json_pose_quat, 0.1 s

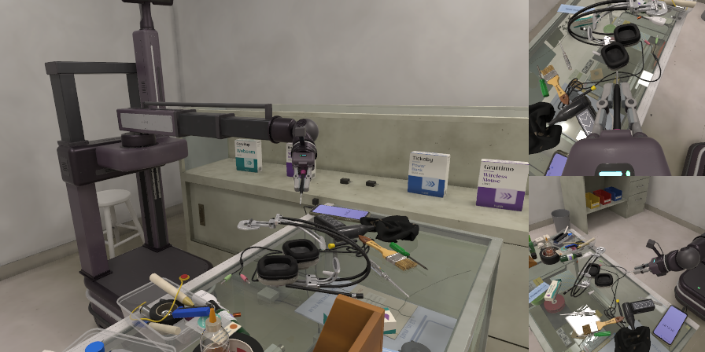R 980 -141 141, 40 -72 -57, -88 -48 0, 9. Camera 1438 -846 396, -61 75 -26, 78 63 -3
{"arm": {"position": [0.980, -0.141, 0.141], "rotation": [0.235, 0.764, -0.451, 0.398], "gripper": 0.009}}

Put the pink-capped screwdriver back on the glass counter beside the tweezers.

{"arm": {"position": [0.980, -0.141, 0.115], "rotation": [0.240, 0.760, -0.448, 0.405], "gripper": 0.000}}
